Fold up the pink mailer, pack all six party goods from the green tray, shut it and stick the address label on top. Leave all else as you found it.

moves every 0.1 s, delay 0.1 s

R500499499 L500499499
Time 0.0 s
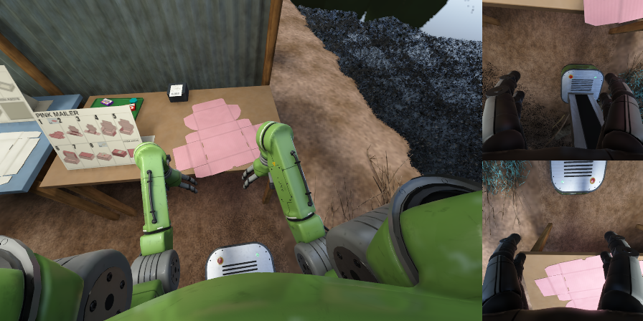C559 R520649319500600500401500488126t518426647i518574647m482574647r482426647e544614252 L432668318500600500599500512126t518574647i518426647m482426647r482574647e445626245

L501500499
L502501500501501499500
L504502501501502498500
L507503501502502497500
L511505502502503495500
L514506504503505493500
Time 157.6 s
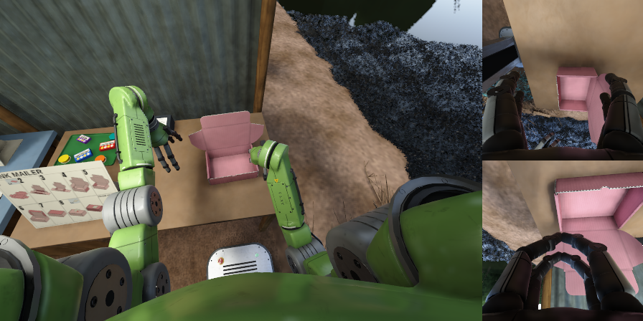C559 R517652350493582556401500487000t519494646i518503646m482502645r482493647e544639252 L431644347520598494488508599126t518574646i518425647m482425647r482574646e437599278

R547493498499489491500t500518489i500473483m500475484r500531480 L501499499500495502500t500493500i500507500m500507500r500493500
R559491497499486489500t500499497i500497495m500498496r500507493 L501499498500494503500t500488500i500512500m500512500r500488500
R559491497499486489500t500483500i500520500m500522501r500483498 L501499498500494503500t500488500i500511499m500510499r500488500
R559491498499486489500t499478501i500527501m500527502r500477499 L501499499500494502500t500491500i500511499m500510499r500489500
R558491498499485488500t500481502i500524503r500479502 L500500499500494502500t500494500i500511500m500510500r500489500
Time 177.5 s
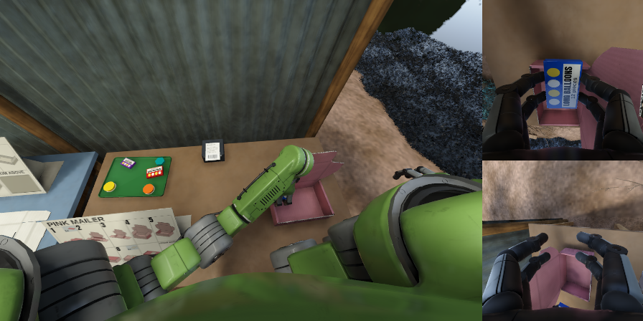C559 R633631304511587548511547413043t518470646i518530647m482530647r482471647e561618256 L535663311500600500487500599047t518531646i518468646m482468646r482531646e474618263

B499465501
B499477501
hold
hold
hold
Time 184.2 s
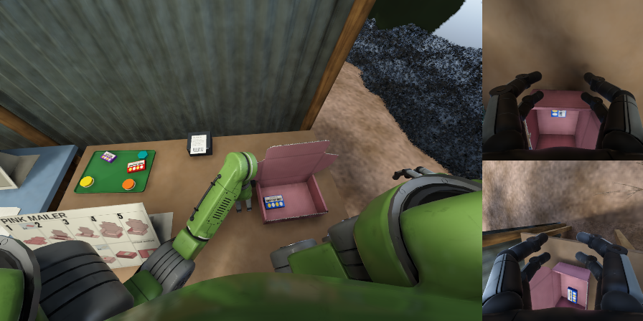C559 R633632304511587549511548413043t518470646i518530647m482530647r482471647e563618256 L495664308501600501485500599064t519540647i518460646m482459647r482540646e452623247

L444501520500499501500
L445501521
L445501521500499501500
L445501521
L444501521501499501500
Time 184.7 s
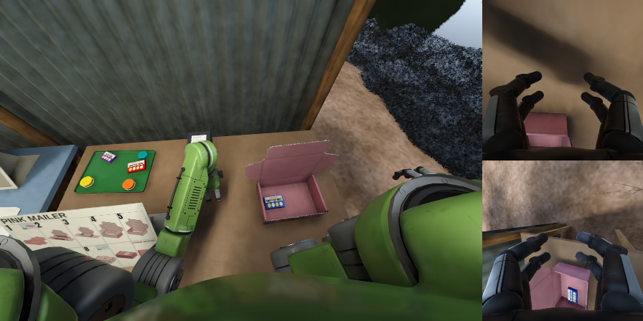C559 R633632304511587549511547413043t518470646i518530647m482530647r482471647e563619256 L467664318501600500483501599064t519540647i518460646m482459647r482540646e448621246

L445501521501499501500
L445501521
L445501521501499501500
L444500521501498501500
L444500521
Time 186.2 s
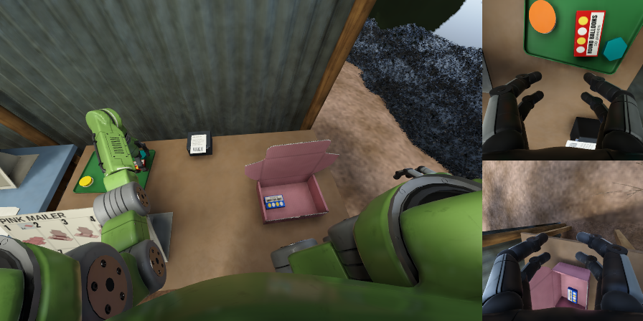C559 R633631304511587548511547413043t518470646i518530647m482530647r482471647e564618256 L385666352501600499478502598064t519540647i518460646m482460647r482540646e421607285

L457516516502499501500
L469524511
L484517505501499502500
hold
hold
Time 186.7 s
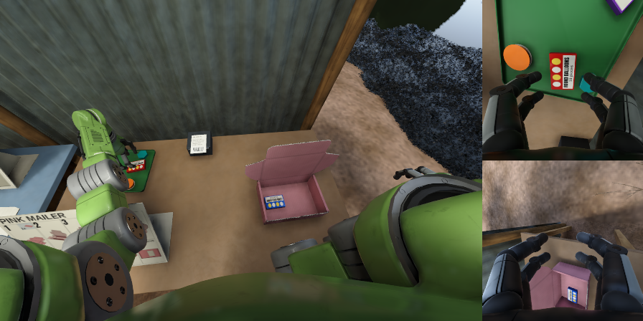C559 R633631303511587548511547413043t518470646i518530647m482530647r482471647e565618256 L366673359501600499477501597064t519540647i518460646m482460647r482540646e408600295

hold
hold
hold
L500500501
hold
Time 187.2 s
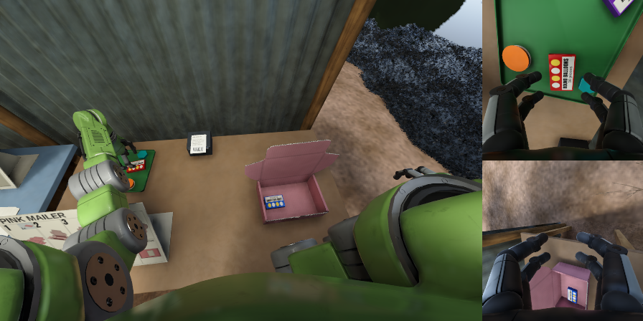C559 R633631304511587548511547413043t518470646i518530647m482530647r482471647e564618256 L366673359500600500476500597064t519540647i518460646m482460647r482540646e408601295

hold
hold
L494511496
L488522494
L488526493500499499500
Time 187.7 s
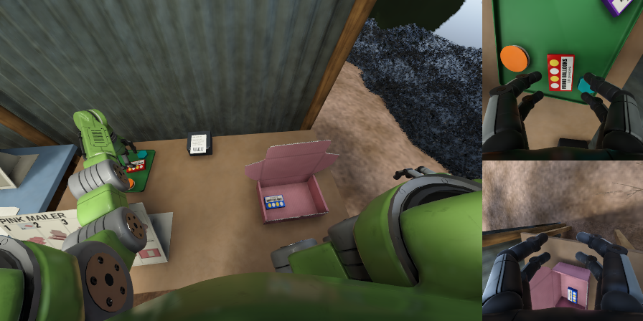C559 R633631304511587548511547413043t518470646i518530647m482530647r482471647e564618256 L365675359500600500476500597064t518540647i518460646m482460647r482540646e408601296

L491522496
L495519497
L499515498501500501500
L501508499
hold
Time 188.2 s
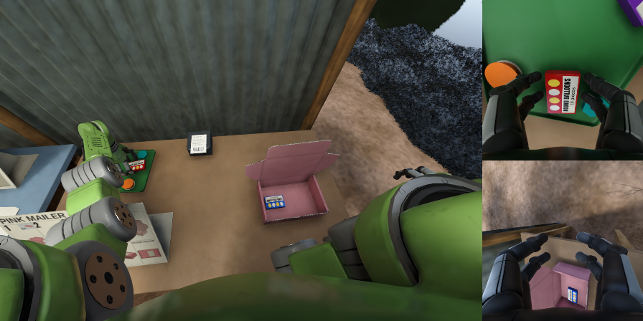C559 R633631304511587548511547413043t518470646i518530647m482530647r482471647e565618256 L361687357501600500476501597064t518540647i518460646m482460647r482540646e404601297

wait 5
L500500498
hold
hold
hold
Lt500494500i500506501m500505500r500494501
Lt500489500i500511501m500511500r500489501
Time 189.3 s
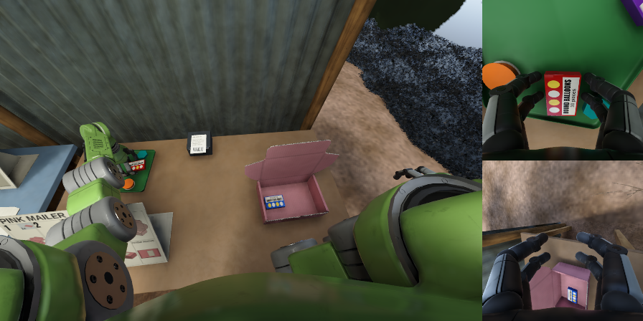C559 R633631304511587548511547413043t518470646i518530647m482530647r482471647e564618256 L361687358500600500476500597064t519540647i518460646m482460647r482540646e404601297

L501499499t500488500i500512500m500512500r500488500
Lt500495500i500511500m500511500r500489500
Lt500491498i500514497m500513497r500488497
Lt500480493i500529491m500527491r500474491
Lt500472489i500539484m500538484r500462484
hold
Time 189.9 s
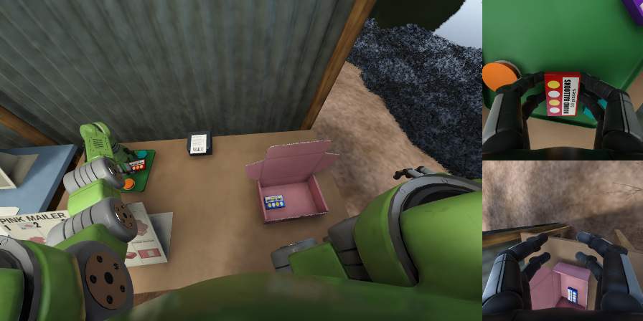C559 R633631304511587548511547413043t518470646i518530647m482530647r482471647e564618256 L361687357500600500476500597048t519531647i518467647m482468647r482532646e404602297

L500493499t500474491m500537486r500464486
L500481499
L500472499
L500468498
L501475498
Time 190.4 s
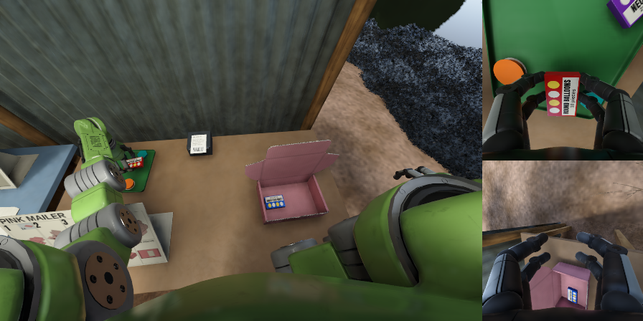C559 R633631304511587548511547413043t518470646i518530647m482530647r482471647e564618256 L361680357500600501476499597047t519531646i518468647m482468646r482531646e405602296

L501487499
L501497499
hold
hold
L511484494
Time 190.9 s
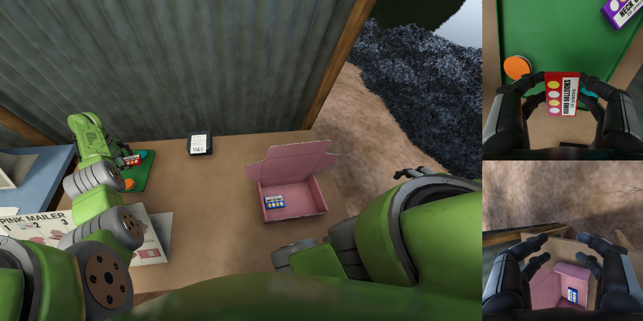C559 R633631304511587548511547413043t518470646i518530647m482530647r482471647e564618256 L361675357500600500476500597047t519531646i518468647m482468646r482531646e406601295

L525471489
L540475484500501500500
L550489481
L555498479499501499500
Re500501500 L555499479e534513472
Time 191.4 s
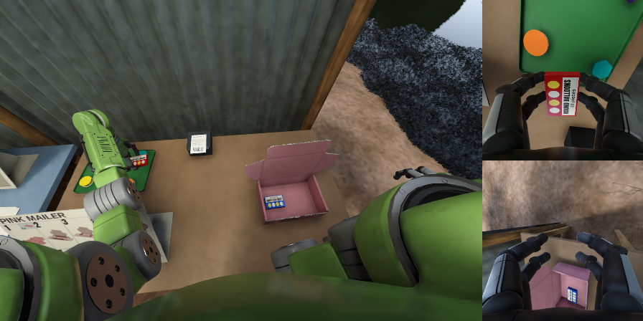C559 R633631304511587548511547413043t518470646i518530647m482530647r482471647e564618256 L378666351499600501477499597047t519531646i518468647m482468646r482531646e417607286

L555499479499501499500
L555498479
L555499478499501499500
L555498479
L556499478499501499500
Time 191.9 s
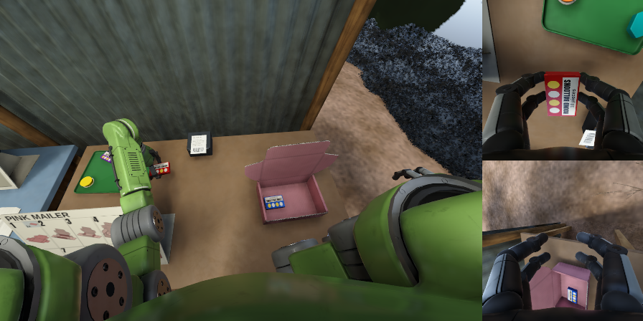C559 R633632304511587548511547413043t518470646i518530647m482530647r482471647e564620256 L406666340499600502478498598047t519531646i518468647m482468646r482531646e433615270

L555500477498501499500
L555501476
L554502476498501498500
L554502476
L553501476499501499500
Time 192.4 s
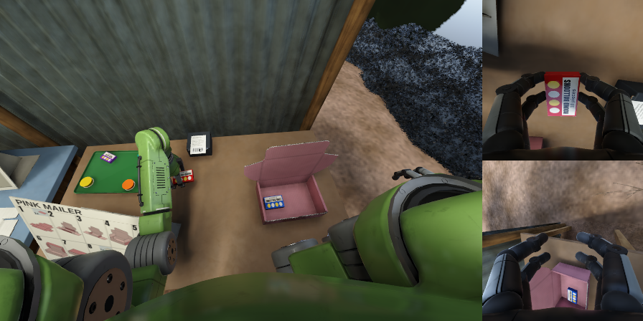C559 R633632304511587548511547413043t518470646i518530647m482530647r482471647e563620256 L434665330499600501480499598047t519531646i518468647m482468646r482531646e443618255

L553501476499501499500
L553500476
L553500477499501499500
L554499478499502499500
L554499477
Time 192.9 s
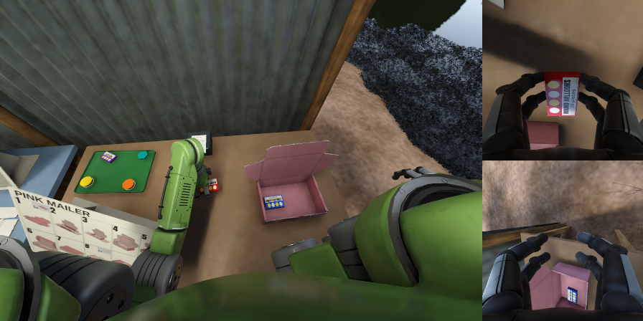C559 R633632304511587548511547413043t518470646i518530647m482530647r482471647e564620256 L462665319499600501481499598047t519531646i518468647m482468646r482531646e447620245

L554498478
L555498479
L556498480500501498500
L556498484
L556497489500502499500
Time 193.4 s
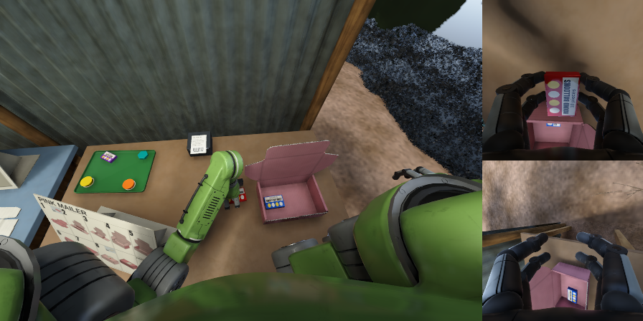C559 R633632304511587548511547413043t518470646i518530647m482530647r482471647e564620256 L490664308499600501483499599047t519531646i518468647m482468646r482531646e450622245

L557498496
L558498502
L558498506499501498500e535495525
L558498507e537492524
Re499498499 L557497507500501498500
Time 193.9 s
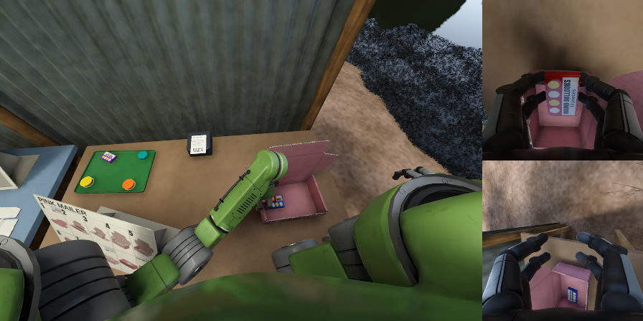C559 R633632304511587548511547413043t518470646i518530647m482530647r482471647e564620256 L520664308499600500485500599047t519531646i518468647m482468646r482531646e464621256

L557497507501501499500
L557497507501501499500
L556499506501501498500
L546509505501501498500
L534521503
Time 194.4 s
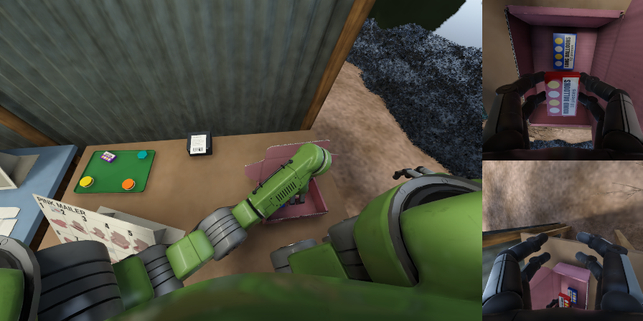C559 R633631304511587548511547413043t518470646i518530647m482530647r482471647e563618256 L549663311499600500487500599047t519531646i518468647m482468646r482531646e485615267

L518532501
L506536500
L499538499
L499536499
L499530499
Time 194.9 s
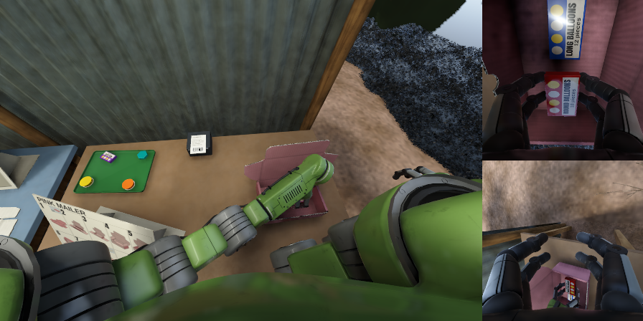C559 R633631304511587548511547413043t518470646i518530647m482530647r482471647e563618256 L555681312499600500487500599047t519531646i518468647m482468646r482531646e492617269

L500521499
L499511499
hold
hold
L499500499t500480494i500530490m500529491r500473492
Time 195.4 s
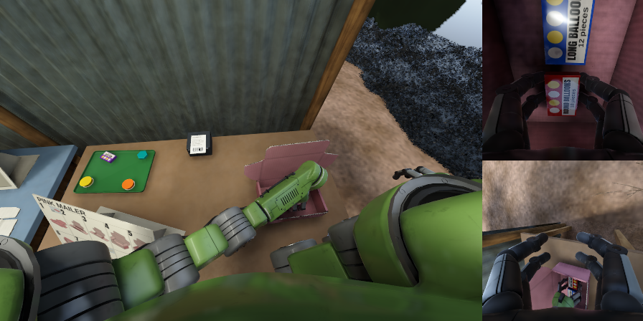C559 R633631304511587548511547413043t518470646i518530647m482530647r482471647e563618256 L555688312500600500487500599047t519531646i518468646m482468646r482531646e491620269

Lt500493498i500511498m500510498r500490498
Lt500501500i500499500m500499500r500501500
Lt500501500i500499500m500499500
Lt500501500i500499500m500499500r500501500
Lt500501500i500498500m500499500r500501500
Lt500505500i500495500m500495500r500505500
Lt500506500i500494500m500494500r500506500
Li500493500m500494500
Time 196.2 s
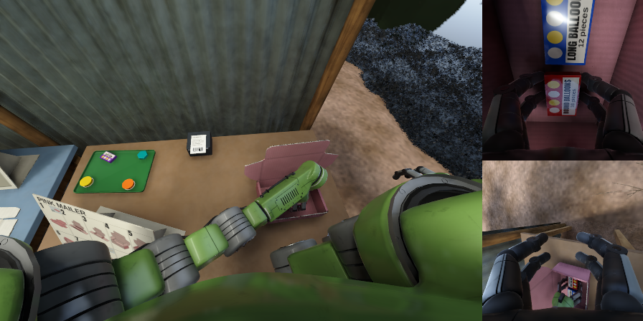C559 R633631304511587548511547413043t518470646i518530647m482530647r482471647e563618256 L555688312500600500487500599055t519535646i518464646m482464646r482536646e491620269

Lt500502500m500495500r500502500
R499499499 L499497499i500496500m500496500
L499481499
L500463499i500501500m500501500
L500453499i500502500
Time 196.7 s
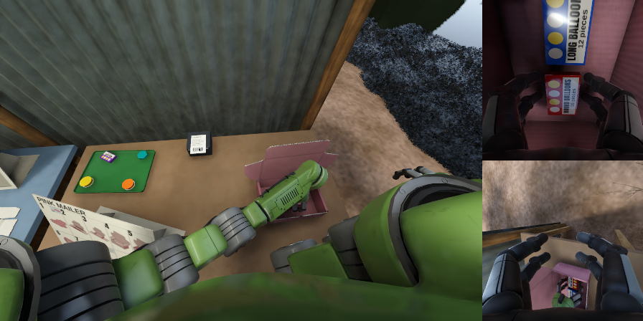C559 R633631304511587548511547413043t518470646i518530647m482530647r482471647e563618256 L555686312500600500487500599066t519540646i518458646m482458646r482540646e491620269

L497453499m500502500
L487457498500502500500i500502500
L474466496500504501500m500501500
L459480493500505501500
L448492492499506501500
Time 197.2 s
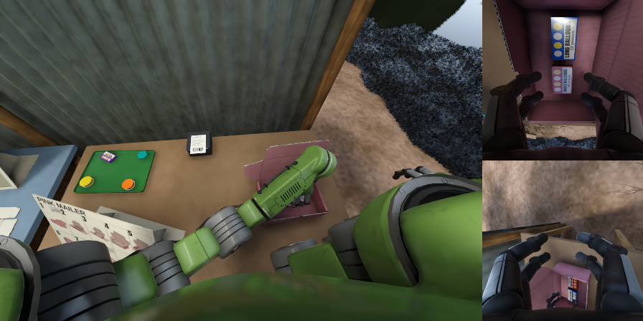C559 R633631304511587548511547413043t518470646i518530647m482530647r482471647e563618256 L550664311501600501490499599064t519540646i518460646m482459646r482540646e487616267

L442500491499506501500
L442501492500507501500
L442501492500507501500
L443501492499507501500
L443501492499507502500
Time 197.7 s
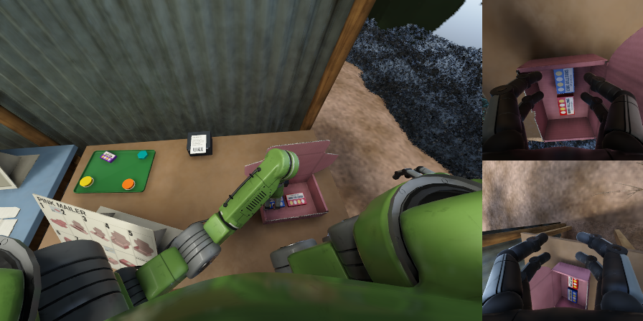C559 R633631304511587548511547413043t518470646i518530647m482530647r482471647e563618256 L523663308501600501501499600064t519540646i518460646m482460646r482540646e467621257

L442500495500506502500
L443498504500506501500
L445497514500506501500
L449495524500506501500
L452494532500505502500
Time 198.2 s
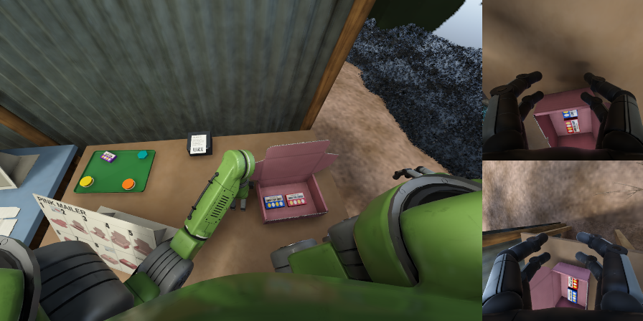C559 R633631304511587549511548413043t518470646i518530647m482530647r482471647e564618256 L494662309501600500512499599064t519540646i518460646m482460646r482540646e452621247

L453493536500505502500
L454493536500505501500
Re500501500 L454492536501504501500e497486520
L454492535501504501500
L454492535501505501500
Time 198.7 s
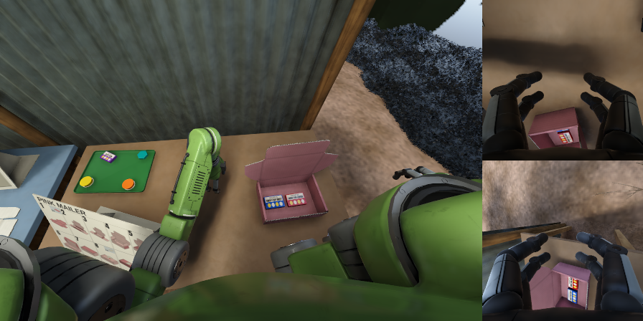C559 R633632304511587548511547413043t518470646i518530647m482530647r482471647e564619256 L471660327501600499521501598064t519540646i518460646m482460646r482540646e450615255

L454493535501505501500
L454492536501504500500
L457492534501504500500
L471495522
L488497508
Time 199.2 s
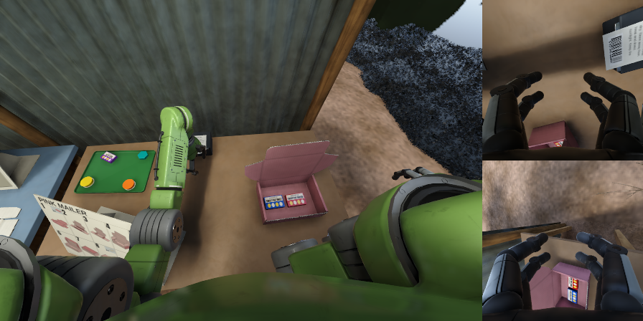C559 R633632304511587548511547413043t518470646i518530647m482530647r482471647e564620256 L448657345501600499528501596064t519540646i518460646m482460646r482540646e447610270

hold
hold
hold
B500505500
B501515500
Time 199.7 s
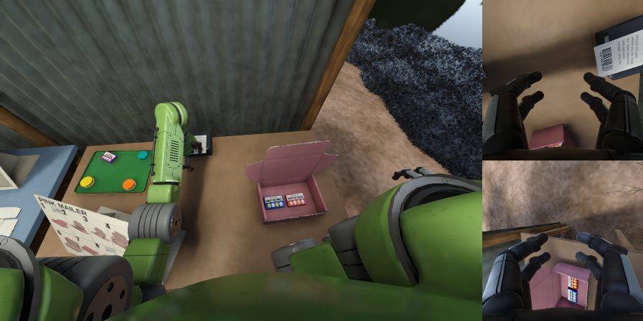C559 R633632304511587549511548413043t518470646i518530647m482530647r482471647e564619256 L446656347500600500529500596064t519540646i518460646m482460646r482540646e446609272

L497500499 B502527500
B502537500
B502546500
B503554501
B503561501
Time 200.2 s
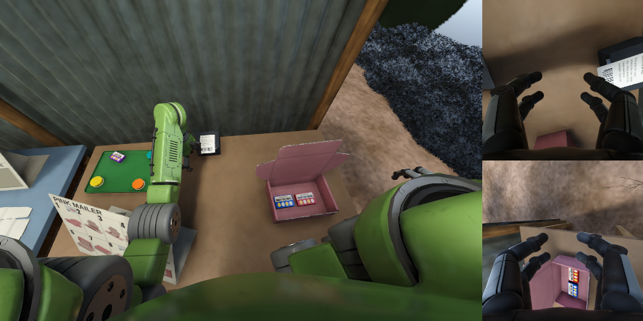C559 R632632304511587548511547413043t518470646i518530647m482530647r482471647e562619256 L444656347500600500529500596064t519540646i518460646m482460646r482540646e444609271

B503565500
B504567500
B504568500
B504567501
B503564501
